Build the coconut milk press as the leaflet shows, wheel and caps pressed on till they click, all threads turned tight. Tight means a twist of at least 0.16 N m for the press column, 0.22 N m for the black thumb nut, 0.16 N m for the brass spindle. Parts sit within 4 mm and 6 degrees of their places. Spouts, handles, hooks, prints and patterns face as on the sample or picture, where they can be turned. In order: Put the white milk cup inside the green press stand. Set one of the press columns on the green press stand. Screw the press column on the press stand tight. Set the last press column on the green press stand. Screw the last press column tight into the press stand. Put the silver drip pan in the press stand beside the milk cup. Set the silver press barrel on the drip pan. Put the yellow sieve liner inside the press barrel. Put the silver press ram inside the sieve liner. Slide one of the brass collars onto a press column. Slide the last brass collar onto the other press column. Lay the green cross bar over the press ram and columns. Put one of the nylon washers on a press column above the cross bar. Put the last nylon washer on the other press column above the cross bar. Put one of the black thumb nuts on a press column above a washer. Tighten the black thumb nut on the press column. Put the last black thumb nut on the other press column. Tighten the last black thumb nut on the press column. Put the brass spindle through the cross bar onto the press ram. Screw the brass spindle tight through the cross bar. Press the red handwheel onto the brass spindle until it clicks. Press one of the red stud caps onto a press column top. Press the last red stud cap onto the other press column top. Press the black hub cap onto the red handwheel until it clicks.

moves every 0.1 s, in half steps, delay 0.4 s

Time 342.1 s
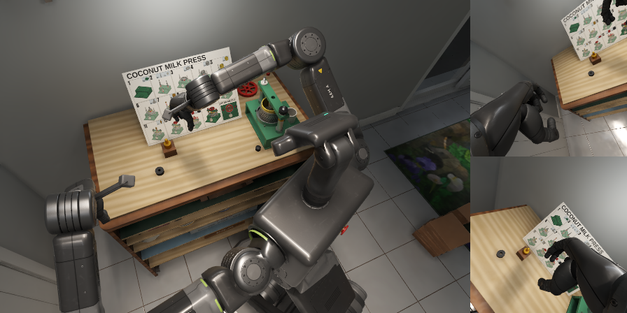C556 R455677401501600500433501574044t514517625i524577625m506576625r490540566l479539559e541621418 L419663322500600500559500419021t517478607i517428608m506457574r490460566l478461560e442663242

R457532486e450560491
R467538489e458560496
R473546491e463564499
R479556492e467570504
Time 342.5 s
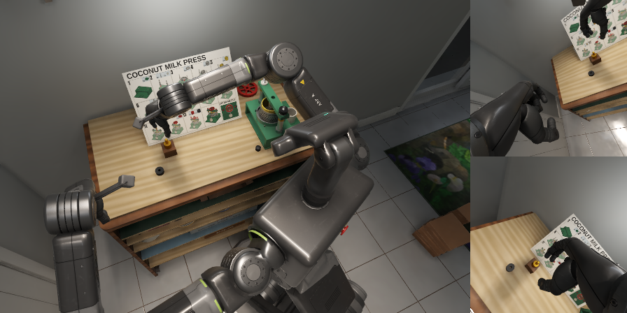C556 R441679397500600500432500573044t514517625i524577625m506576625r490540566l479539559e531626412 L419663322500600500559500419021t517478607i517428608m506457574r490460566l478461560e442663242

R485568493e471574506
R492582498e480582514
R498592499e485588514
R502598501500498500500e492584514
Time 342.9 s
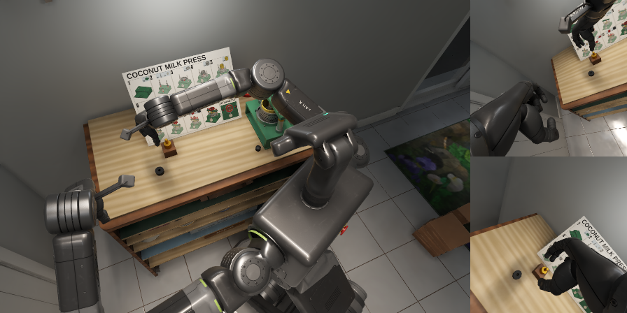C556 R431689394500600500432500573044t514517625i524577625m506576625r490540566l479539559e520643411 L419663323500600500559500419021t517478607i517428608m506457574r490460566l478461560e442663242

R504602500
R503590499e495568501
R503578499e495564497
R503554499
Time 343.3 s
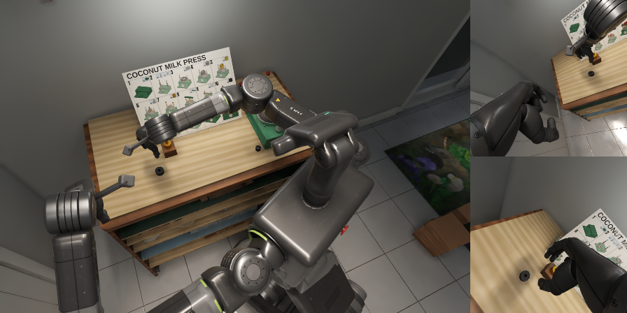C556 R429705393500600500432500573044t514517625i524577625m506576625r490540566l479539559e517657414 L419663323500600500559500419021t517478607i517428608m506457574r490460566l478461560e442662242

R504532500
R504514500
hold
hold
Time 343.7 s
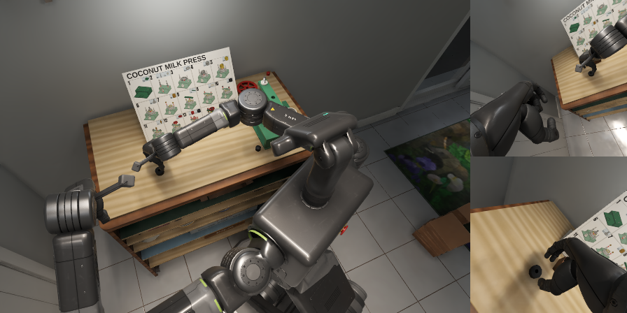C556 R429725393500600500432500573044t514517625i524577625m506576625r490540566l479539559e516672415 L419663323500600500559500419021t517478607i517428608m506457574r490460566l478461560e442663242

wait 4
R503494499
hold
hold
hold
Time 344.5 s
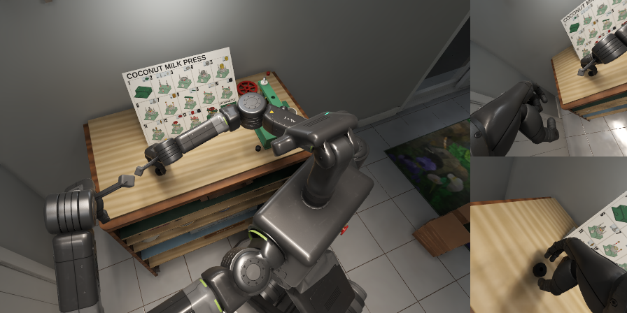C556 R429730393500600500432500573044t514517625i524577625m506576625r490540566l479539559e516675415 L419663322500600500559500419021t517478607i517428608m506457574r490460566l478461560e442662242

R503504499
R503510499e498518496
R501518498e499532495
R501522498
R501520498
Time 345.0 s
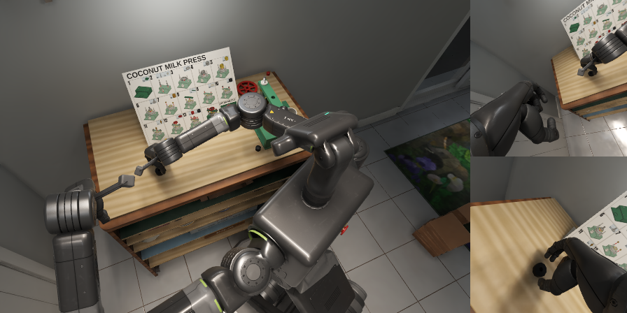C556 R429729393500600500432500573044t514517625i524577625m506576625r490540566l479539559e516675415 L419663322500600500559500419021t517478607i517428608m506457574r490460566l478461560e442662242

R502512501
R503506499
hold
hold
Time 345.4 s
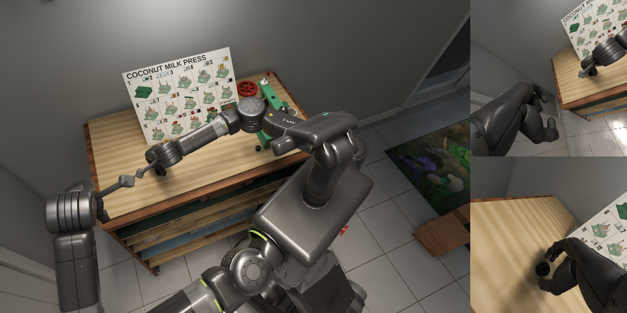C556 R429734393500600500432500573044t514517625i524577625m506576625r490540566l479539559e516680414 L419663323500600500559500419021t517478607i517428608m506457574r490460566l478461560e442663242

hold
hold
R503500502t501506500i500495500m500496500
R503502502
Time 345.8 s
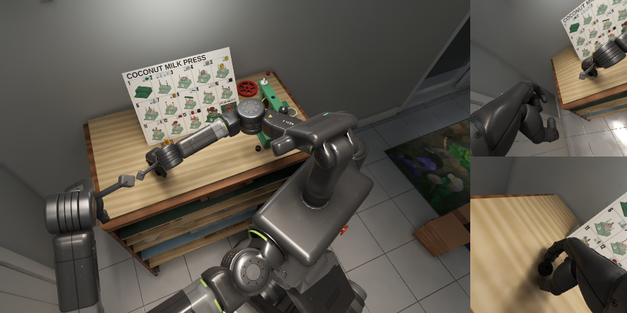C556 R429736393500600500432500573044t514517625i524577625m506576625r490540566l479539559e516681414 L419663323500600500559500419021t517478607i517428608m506457574r490460566l478461560e442663242

Rt500506500i500495500m500496500
Rt500506500i500495500m500496500
R503498499i500495500m500496500
Rt500505500i500495500m500496500
Rt500501500i500499500m500496501
Rt500502499i500499499m500501500
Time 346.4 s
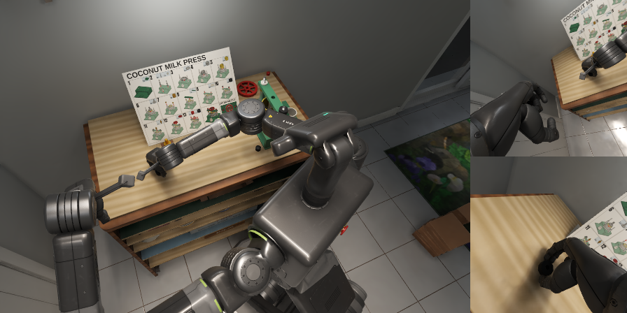C556 R429736393500600500432500573032t515524625i524571625m506572625r490540566l479539559e516681414 L419663323500600500559500419021t517478607i517428608m506457574r490460566l478461560e442663242

Rt501509498i499495499m500497499r500500499l500500499
Rt502517495i499492498m500494497r500500497l500500497
Rt502522494i499489498m500491497
Rr500500497
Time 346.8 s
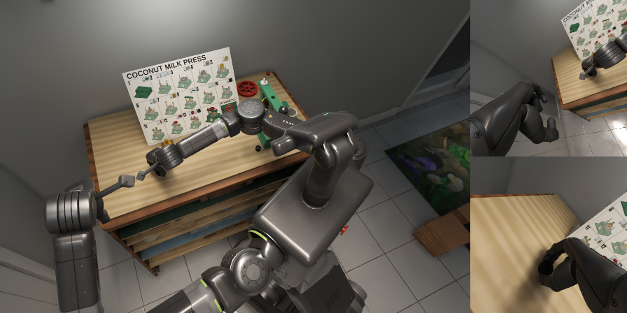C556 R429736393500600500432500573028t515525625i524568626m506569626r490540566l479539559e516681414 L419663322500600500559500419021t517478607i517428608m506457574r490460566l478461560e442663242

R502494501i498489497m499491497r500500497l501501498
Rl501501498
R503494499t502519494r500500497l501501498
Rr500500497l500500498
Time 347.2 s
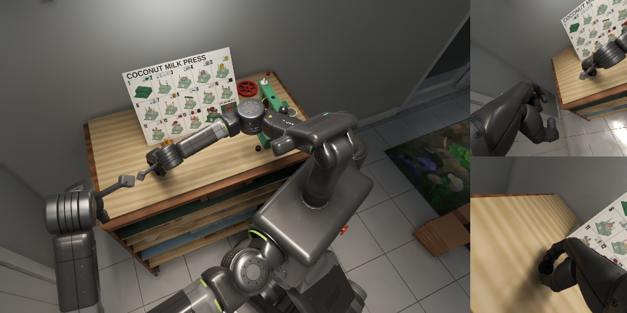C556 R429736393500600500432500573025t515528624i524567626m507569625r490540563l479539557e516681414 L419663322500600500559500419021t517478607i517428608m506457574r490460566l478461560e442663242

hold
Rr500501497l500500498
R502496501
R502486501
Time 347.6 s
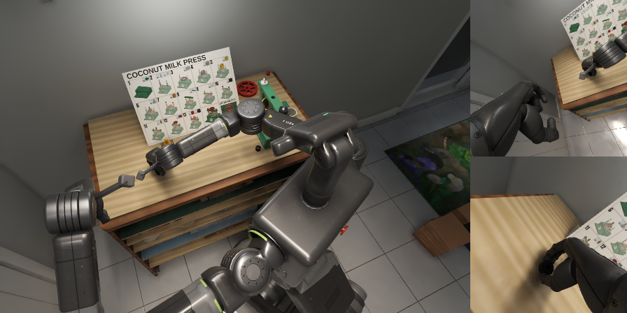C556 R429736393500600500432500573025t515528624i523567625m506568625r490540560l479540554e516681414 L419663323500600500559500419021t517478607i517428608m506457574r490460566l478461560e442663242

R503470499t501519494r500501499l500501499
R504446500
R504424500500496500500
R504404500499488502500r499501499l500501499
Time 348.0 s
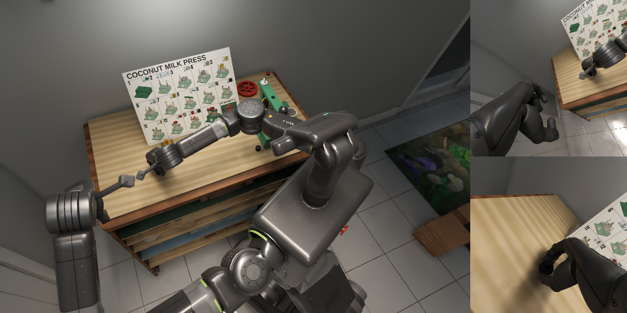C556 R429735393500600500432500573025t515528624i523567625m506568625r490541557l479540552e516681414 L419663323500600500559500419021t517478607i517428608m506457574r490460566l478461560e442663242

R504394500500482500500e509442512
R503392502500476500500e508436510
R504398500500472500500e516432512
R509408505500470500500e523434516
